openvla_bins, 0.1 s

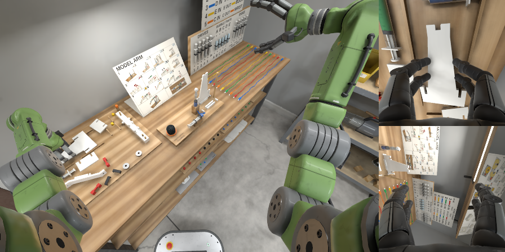R 230 -327 557, -68 -32 66, -33 -67 -67, 126, tips 18 -74 147, 18 74 147, -18 74 147, -18 -74 147. L -588 129 814, 2 59 81, -73 -55 41, 41, tips 19 28 146, 18 -30 146, -18 -32 146, -18 35 146. Base. Head -2 53. Camera 763, 0 -60 -80

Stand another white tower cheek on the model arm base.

128 128 128 128 128 128 255 128 128 128 128 128 128 128 128 128 128 128 128 137 117 120 128 125 141 53 128 127 128 128 129 127 128 130 127 128 126 128 128 128 128 128 128
